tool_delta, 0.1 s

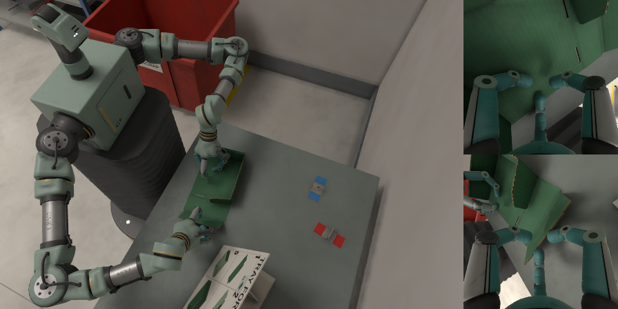R -147 971 302, 19 77 61, -23 64 -73, 28, tips 0 -23 133, 19 9 131, -20 9 131. L -128 1007 503, -10 89 -44, -22 -45 -87, 30, tips 0 23 133, 21 -11 133, -19 -12 132. Base. Camera 1867, -3 87 50, 100 4 0

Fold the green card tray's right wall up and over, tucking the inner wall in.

R500499504500499500502t500501500i502501502m498500503 L498494512499499499525t500500500i512491506m480489509 B500500500
